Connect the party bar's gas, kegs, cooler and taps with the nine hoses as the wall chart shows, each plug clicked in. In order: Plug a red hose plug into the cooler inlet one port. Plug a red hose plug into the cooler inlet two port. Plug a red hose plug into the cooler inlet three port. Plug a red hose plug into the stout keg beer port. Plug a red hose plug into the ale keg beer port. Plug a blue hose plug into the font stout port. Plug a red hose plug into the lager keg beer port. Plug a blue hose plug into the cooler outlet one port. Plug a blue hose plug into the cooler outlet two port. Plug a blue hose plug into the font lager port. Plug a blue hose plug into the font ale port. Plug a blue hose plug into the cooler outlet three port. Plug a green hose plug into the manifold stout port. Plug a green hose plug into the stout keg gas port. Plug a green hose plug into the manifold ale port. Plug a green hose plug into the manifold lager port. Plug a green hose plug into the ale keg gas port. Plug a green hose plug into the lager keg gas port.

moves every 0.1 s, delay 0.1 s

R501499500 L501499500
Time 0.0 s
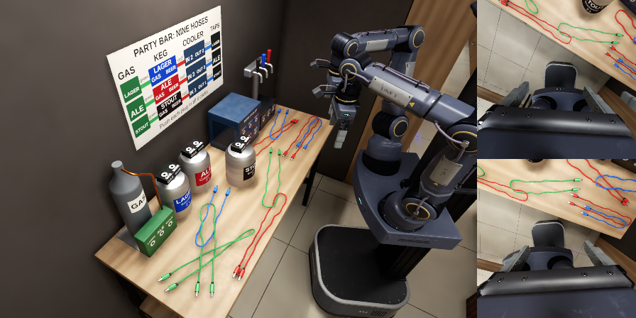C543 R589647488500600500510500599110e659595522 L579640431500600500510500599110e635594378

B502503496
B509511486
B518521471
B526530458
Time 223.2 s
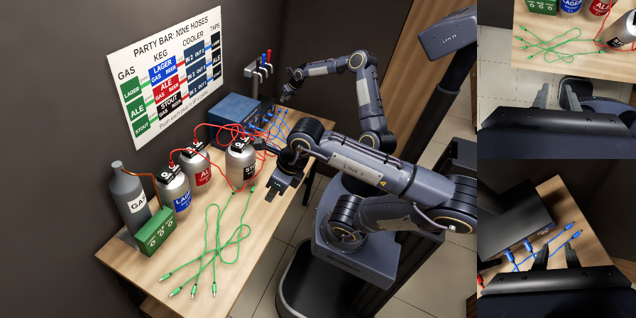C543 R567710603477590537585500552031e626622528 L523649376477597512546500589031e605605333

R514507522499518499500
R512510520500518500500
R512513517500518500500
R510517514500518500500
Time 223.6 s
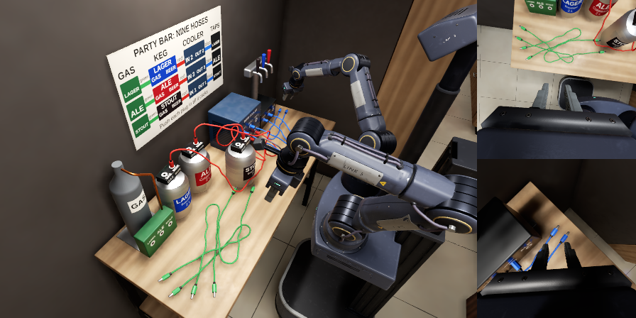C543 R571714611487591540595500531031e621625529 L523649376477597512546500589031e605605333

R507521511501517500500
R506526507501516500500
R503527504500514500500
R502523502500508500500
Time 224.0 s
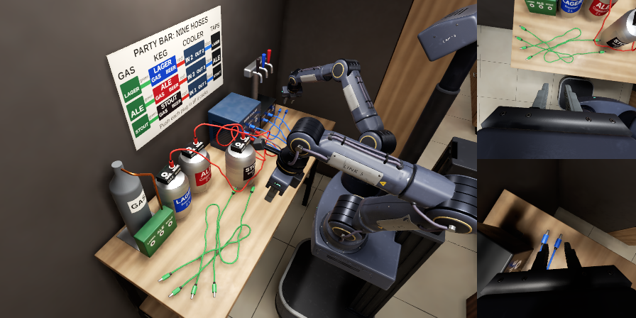C543 R574725615498591542600500504031e612634532 L523649376477597512546500589031e605605333

R501518499500503500500
R501509499
hold
hold
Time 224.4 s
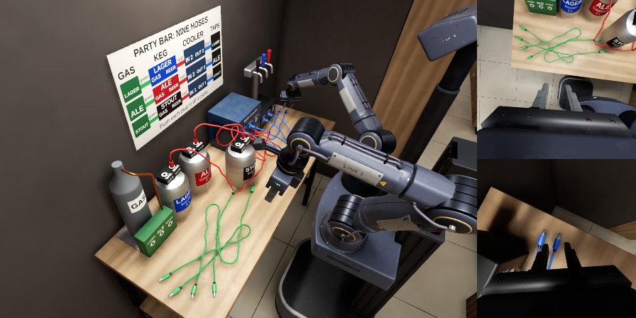C543 R574730615499591542600500502031e610637533 L523649376477597512546500589031e605605333

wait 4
R501500499500500500506
R501502499500501500500
R501504500
R500505500
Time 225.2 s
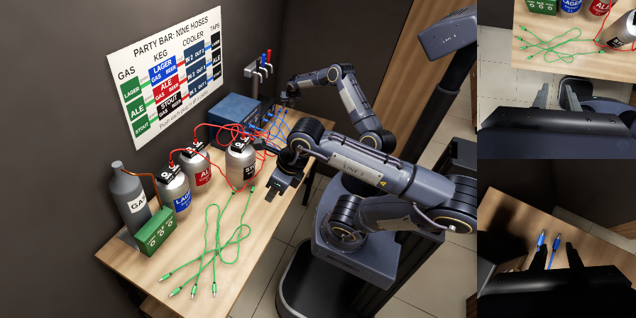C543 R574731615500591542600500501037e610637534 L523649376477597512546500589031e605605333

R501505500500501500500
R501505499
R501505499501501500500
R501503499
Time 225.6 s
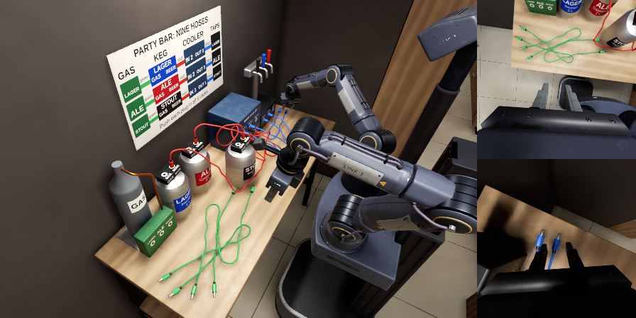C543 R575734616500591542600500500037e609639534 L523649376477597512546500589031e605605333

hold
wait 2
R500501499
R500503499
R501505500
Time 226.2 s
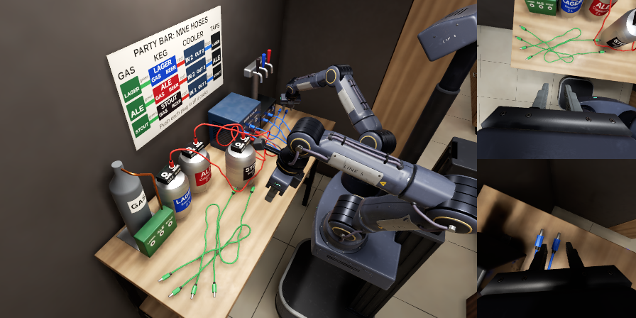C543 R575735615500590543600500499037e609639534 L523649376477597512546500589031e605605333

R501504500
R501505499
R500505499
R500505499
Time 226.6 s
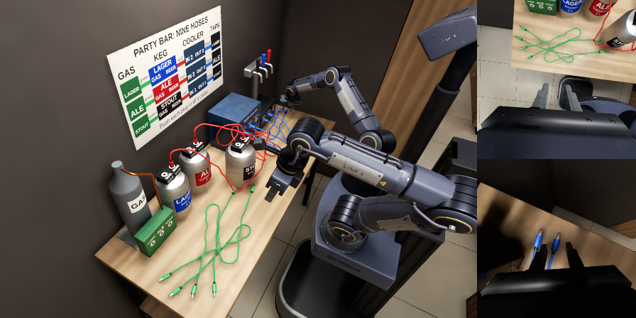C543 R575737616500590543600500499037e608641535 L523649376477597512546500589031e605605333

R500504499
R501505499
R501503499
hold
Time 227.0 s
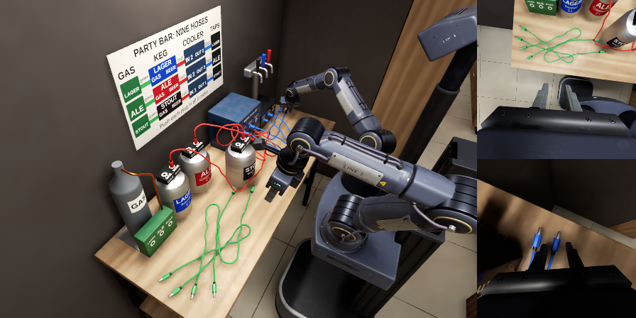C543 R575740616500590543600500499037e608642535 L523649376477597512546500589031e605605333

R500499499500500500463
hold
hold
hold
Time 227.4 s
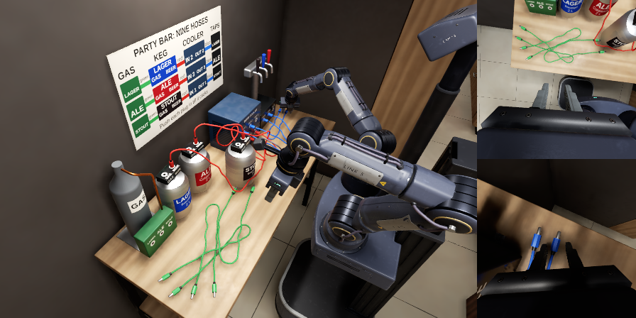C543 R575740616500590543600500499029e608642535 L523649376477597512546500589031e605605333

hold
hold
hold
hold
R502489499500497500500
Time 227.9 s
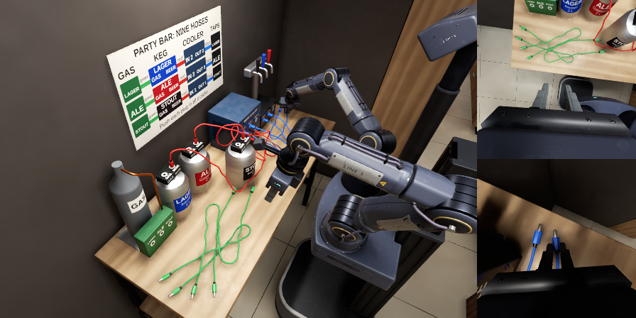C543 R575740616500590543600500499014e608642535 L523649376477597512546500589031e605605333

R504478498500494500500
R509466495500490500500
R514463491500488500500
R521464487500486500500
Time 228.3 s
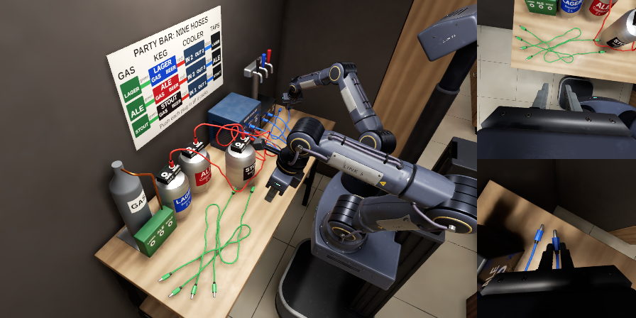C543 R577730614496590543599500510014e612636534 L523649376477597512546500589031e605605333

R526470482499486500500
R531474479499487500500
R533476478500488500500
R534477477500487500500
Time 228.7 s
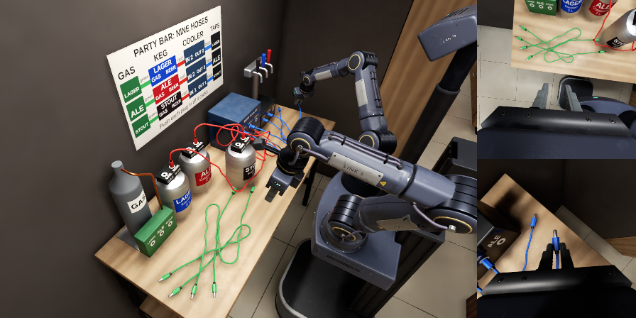C543 R590717606487590541595500532014e631619526 L523649376477597512546500589031e605605333

R533478475499487500500
R531478474499487500500
R531478473500487500500
R530478472500486500500
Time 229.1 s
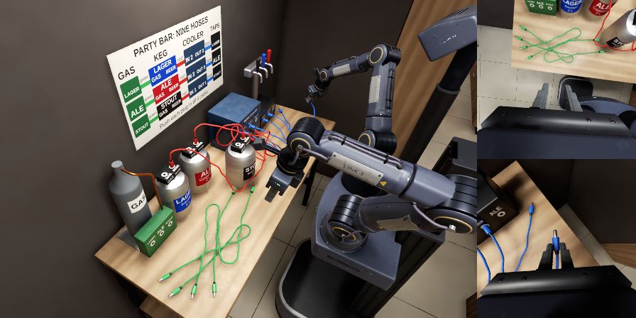C543 R604707595479590537587500550014e646610516 L523649376477597512546500589031e605605333

R528480471499486500500
R527481470499487500500
R525483470500488500500
R520486475500490500500
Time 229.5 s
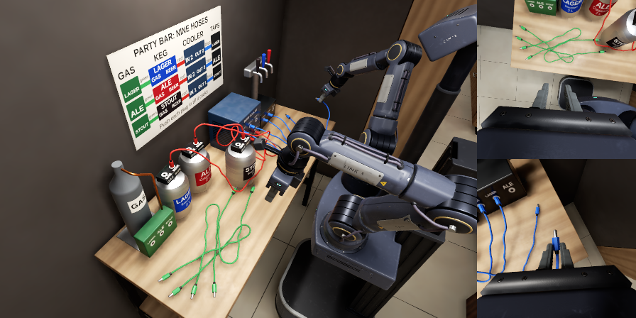C543 R615699582472590533576500565014e654602502 L523649376477597512546500589031e605605333

R513491483499493500500
R507496491499496500500
hold
R501499499
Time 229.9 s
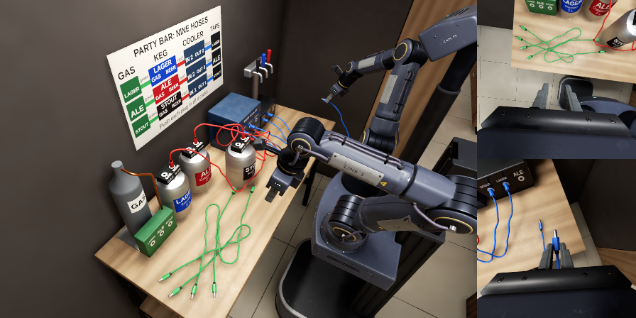C543 R619697578470590530571500570014e654600498 L523649376477597512546500589031e605605333

R500499499
hold
hold
hold
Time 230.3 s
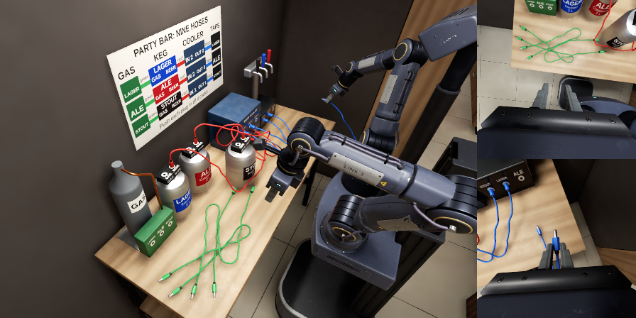C543 R619697578470591530571500570014e654600498 L523649376477597512546500589031e605605333

hold
hold
hold
hold
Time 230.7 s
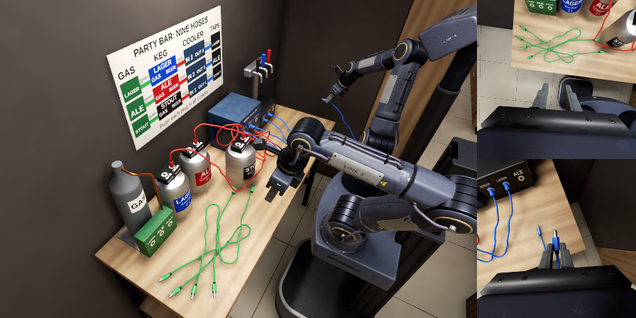C543 R619697578470591530571500570014e654600498 L523649376477597512546500589031e605605333

R496498495500503500500
R490497490500507500500
R484497486500511500500
R481497484500514500500
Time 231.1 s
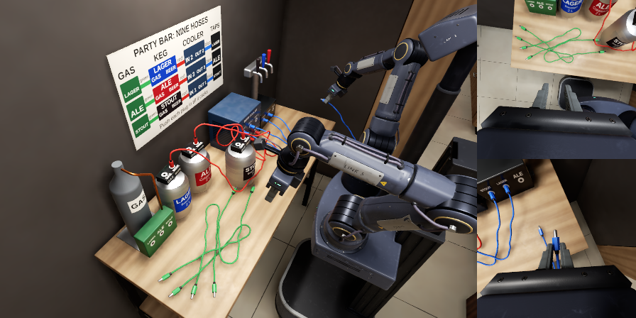C543 R615696574473591533577500563014e652598495 L523649376477597512546500589031e605605333

R479497484500515500500
R477498485500515500500
R477499488500515500500
R476499489500515500500
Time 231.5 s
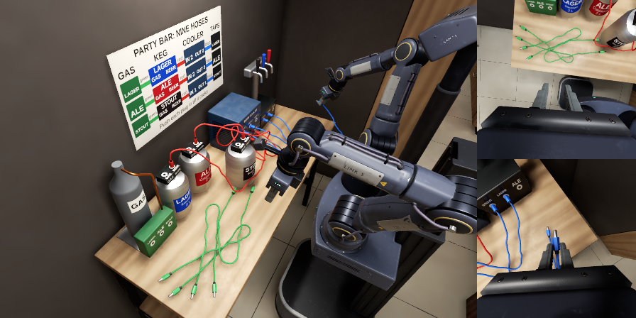C543 R607696569480591537588500547014e651597492 L523649376477597512546500589031e605605333

R476500491499516500500
R476500493500516500500
R475502495500516501500
R475502497500515501500e493509523
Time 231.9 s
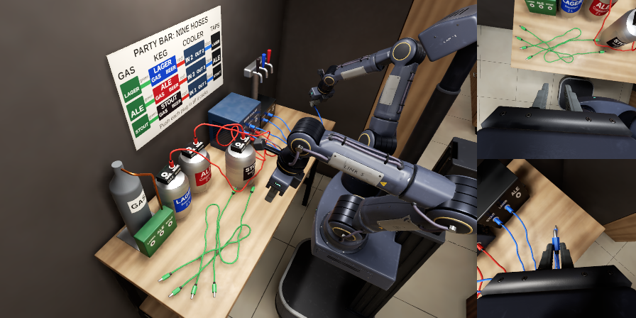C543 R595696565490591541597500524014e649599497 L523649376477597512546500589031e605605333

R474503499500515500500
R476503501501515500500
R479503500501512501500
R485502500500508501500
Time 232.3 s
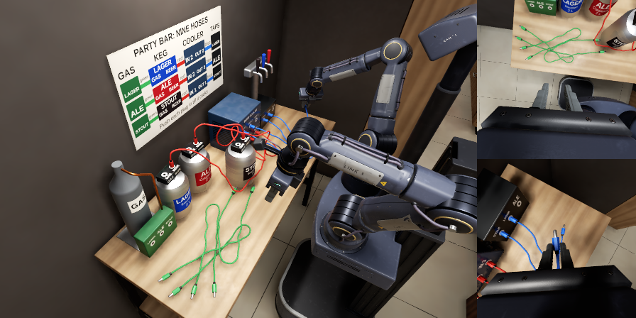C543 R586698565498590543600500505014e645603506 L523649376477597512546500589031e605604333

R493501500500504500500
hold
hold
hold
R499502504499497500500
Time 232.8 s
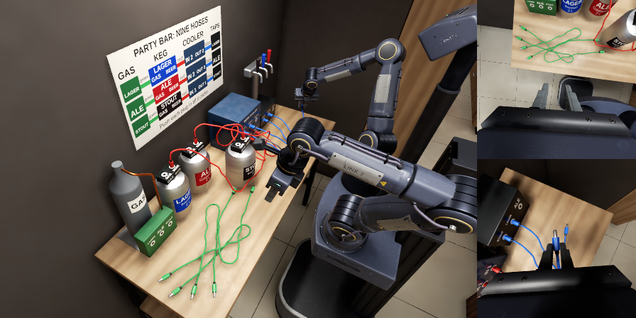C543 R583698565500590543600500500014e642604509 L523649376477597512546500589031e605604333

R498504510499492500500
R495507517499488500500
R493508524500484500500
R490511527500482500500
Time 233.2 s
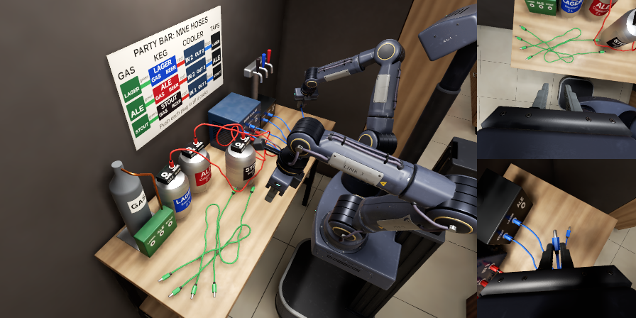C543 R581700571495591541599500513014e642608514 L523649376477597512546500589031e605604333

R489512528500480500500
R488514526500480500500
R488515524500480500500
R487516520500481500500
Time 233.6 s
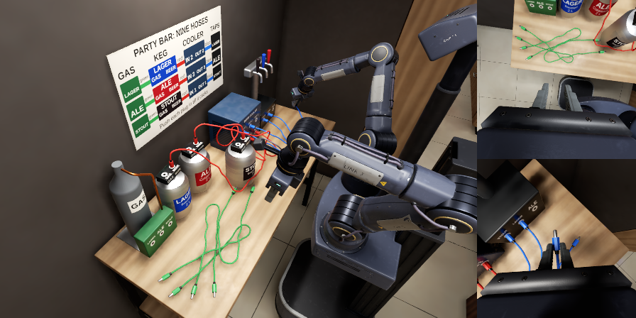C543 R577706581485591538593499538014e642614521 L523649376477597512546500589031e605604333

R488518518500481500500e505528523
R489520515500481501500
R491522513501481501500
R493523511501480501500
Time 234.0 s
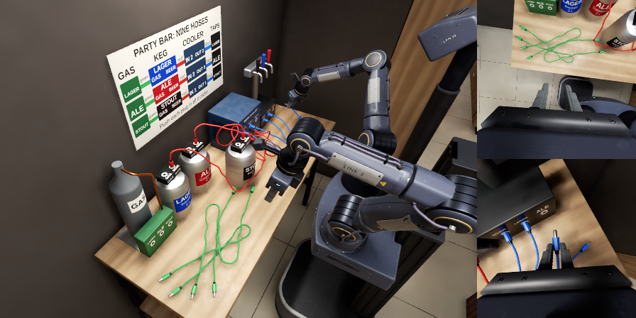C543 R571714590475591532578500562014e643625531 L523649376477597512546500589031e605605333

R494524510501480501500
R496521507501483502500
R496517505501485501500
R493510506500490500500
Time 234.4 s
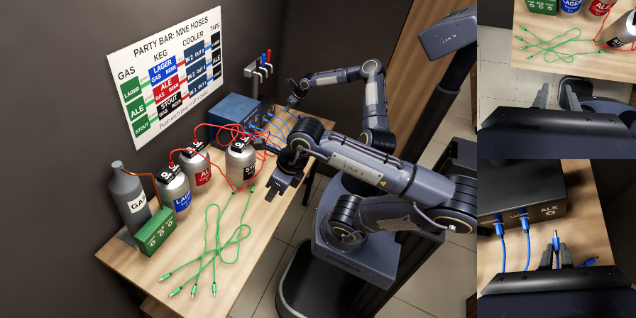C543 R568724594465591524558500581014e646638538 L523649376477597512546500589031e605605333

R490503506500496500500
R492500504
hold
hold
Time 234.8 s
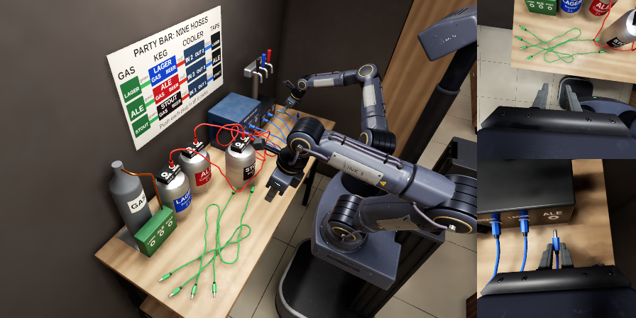C543 R565727597463590521550500586014e644644541 L523649376477597512546500589031e605605333

hold
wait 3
R499498499
R497498500
R495499501500499501500
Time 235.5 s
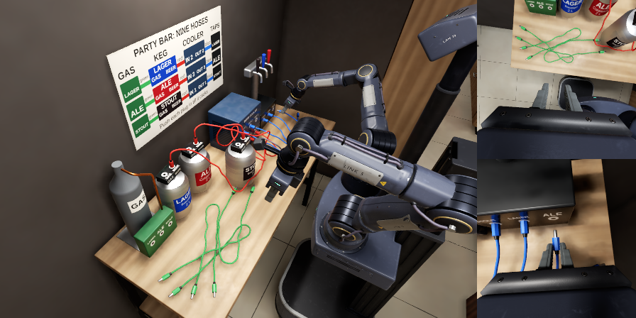C543 R564727597463590521551500586014e644644541 L523649376477597512546500589031e605605333

R495499502
R495499502
R494499501501500500500
R495499501
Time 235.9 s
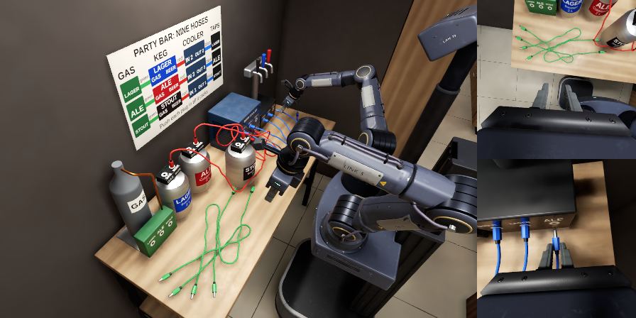C543 R562727598462590521550501587014e643645542 L523649376477597512546500589031e605605333

R496498502
R496498502
R495499502
R495499502
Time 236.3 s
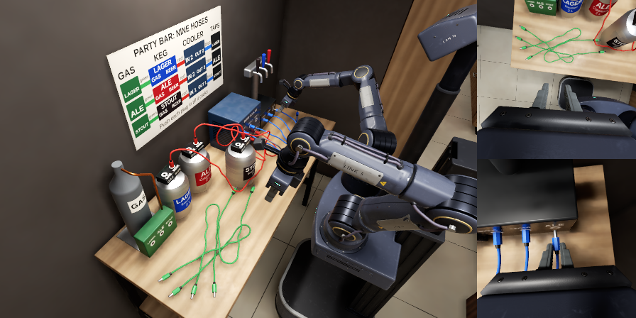C543 R560727599462590522550500587014e641646542 L523649376477597512546500589031e605605333

R496499502
R496499502
R495499501
R494499502
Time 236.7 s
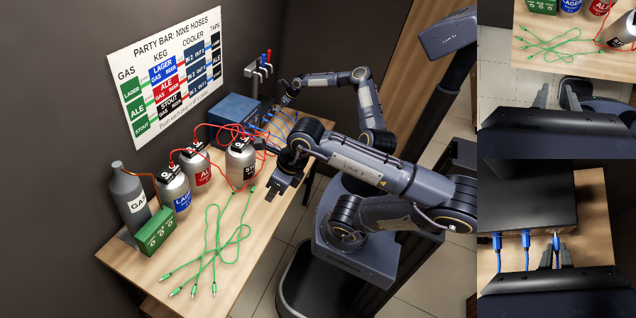C543 R558727600462590522550500587014e639647542 L523649376477597512546500589031e605605333

R493499503
R494499502
R493500503e498509503
R492500504e497509503
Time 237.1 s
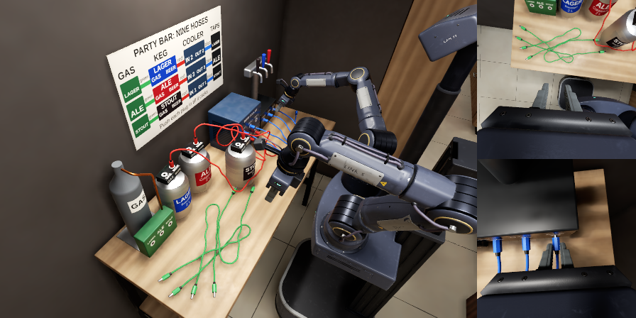C543 R557727601463591521550500587014e637649543 L523649376477597512546500589031e605604333

R491500504e495506502
R491499504e495503501
Re497502501
R493499503
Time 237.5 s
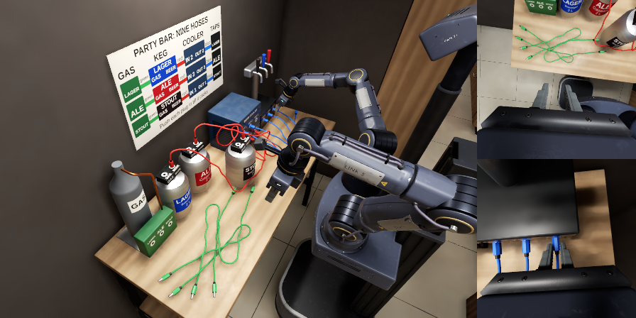C543 R556727602464591521550500587014e636650544 L523649375477597512546500589031e605604333

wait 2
R495499501
R498499499
R500499498
R501499498
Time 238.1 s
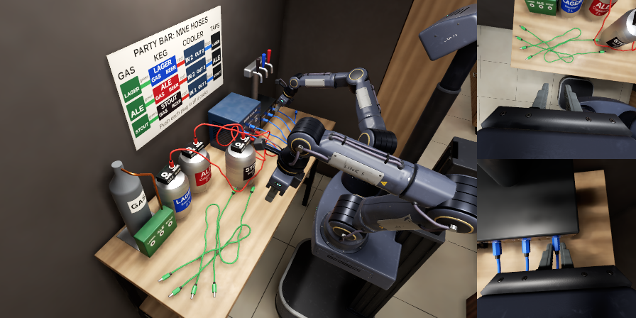C543 R556727602463590521550500587014e636650544 L523649376477597512546500589031e605604333

R501499497
R501499497500499501500
hold
hold
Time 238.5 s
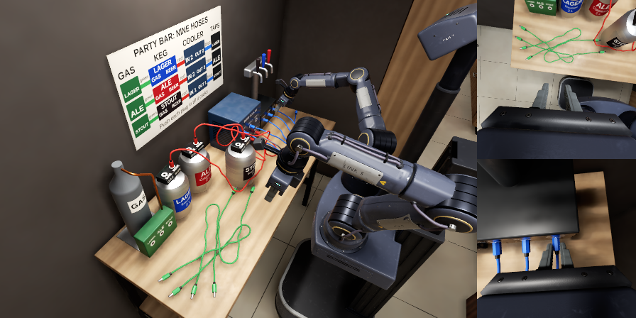C543 R556727602462590522550500587014e637649543 L523649376477597512546500589031e605604333

R501498499500500500500
hold
hold
hold
R501499499
hold
hold
hold
R500499499
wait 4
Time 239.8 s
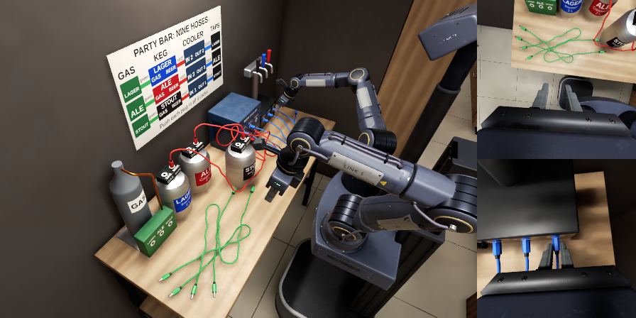C543 R556727602462590522550500587014e637650543 L523649376477597512546500589031e605604333

R501499499500500500517
hold
hold
hold
hold
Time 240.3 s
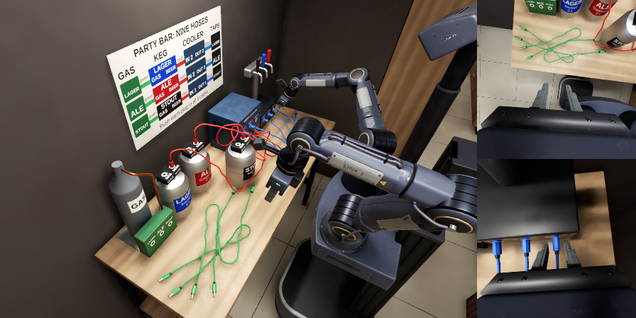C543 R556727602462590522550500587031e637650543 L523649376477597512546500589031e605604333

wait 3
R505490496
R509480493
R512473492
R513472493500502500500
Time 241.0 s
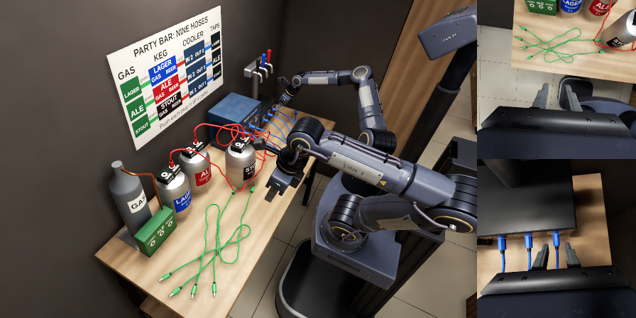C543 R558722600462590522550500587031e639646542 L523649376477597512546500589031e605604333

R514477497500508500500
R515482502500514500500
R518486506500518500500
R521488509500519500500
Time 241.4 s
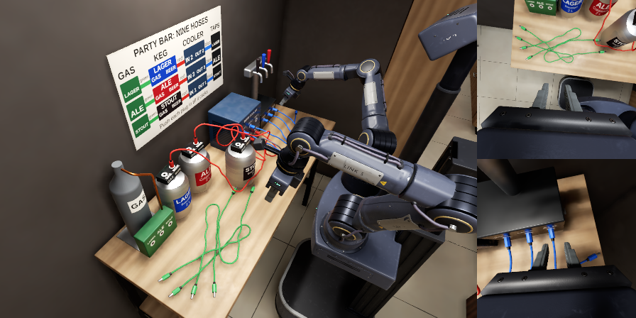C543 R565713600466590527562500578031e643637538 L523649376477597512546500589031e605604333

R522492510500519500500
R522495510500519500500e501492495
R521497510500519500500
R521499511500519500500
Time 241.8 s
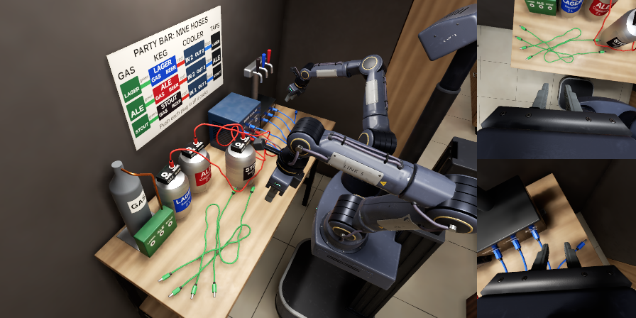C543 R574711605475590536582500557031e643631535 L523649376477597512546500589031e605604333

R520501510500519500500
R519503509500519500500
R517505508500518500500
R516507508499519500500
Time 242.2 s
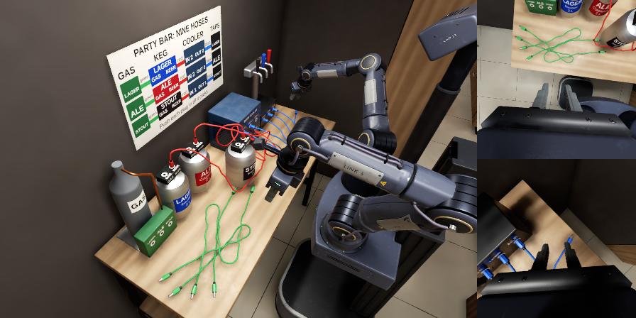C543 R582712609485590541595501532031e641629533 L523649376477597512546500589031e605604333

R513509507499519500500
R512512506500519499500
R510516504500519499500
R507518503500518500500
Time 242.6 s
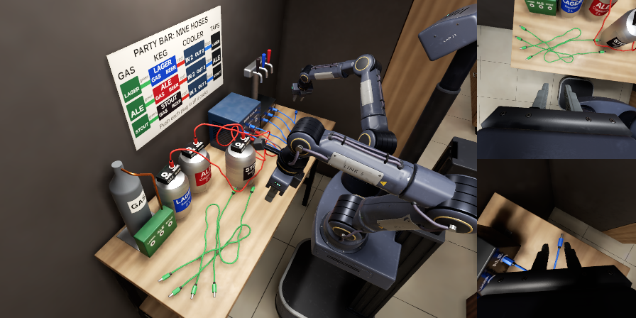C543 R587717612498590543600500505031e637630534 L523649376477597512546500589031e605604333

R505521502500518500500e487514508
R504522501500515500500
R502521500500509500500
R501518499500504500500
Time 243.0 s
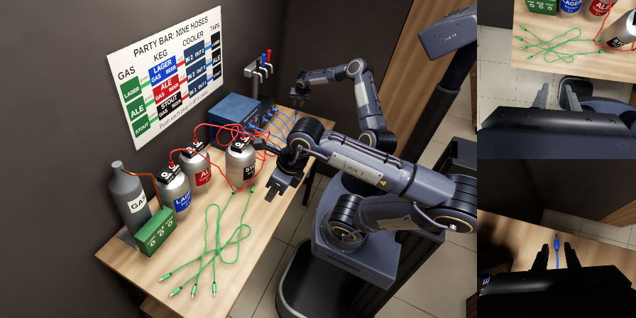C543 R589727613508591541598500480031e630636538 L523649376477597512546500589031e605604333

R501510499
hold
hold
hold
hold
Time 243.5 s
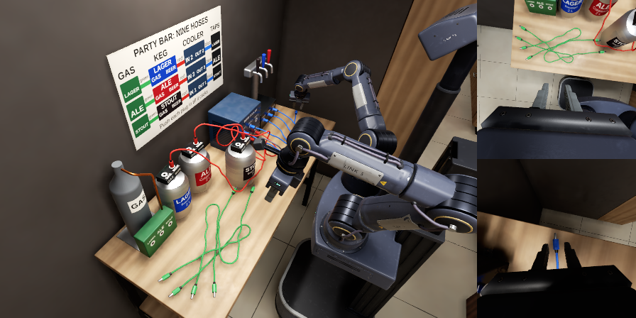C543 R589730613509591541598500479031e629638538 L523649376477597512546500589031e605604333

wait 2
R499507500
R499515501500501500500
R499515500
R500509500
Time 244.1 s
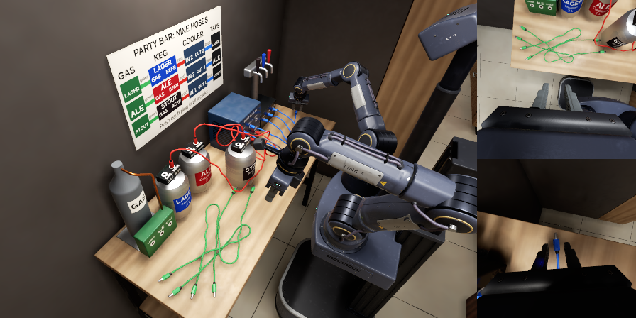C543 R589735614509591541598500478031e628641540 L523649376477597512546500589031e605604333

R500505499
R500505499
R500505499
R501505499
